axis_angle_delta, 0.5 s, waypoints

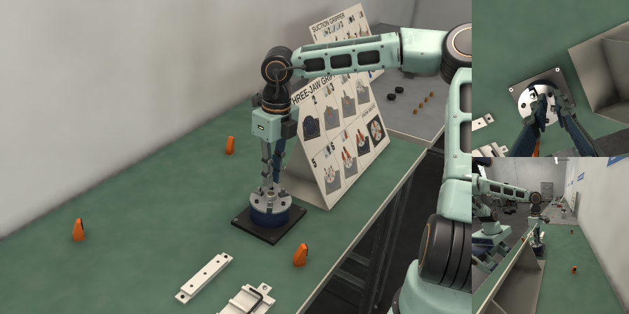R 467 -138 950, 0 1 -100, -14 -99 -1, 16. Base. Camera -5 614 1573, 51 -67 -54, -79 -61 0

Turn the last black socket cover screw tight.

position: 0.0 0.0 -0.6; rotation: 0.00 -0.01 1.00 44.8
base: 0.0 0.0 0.0
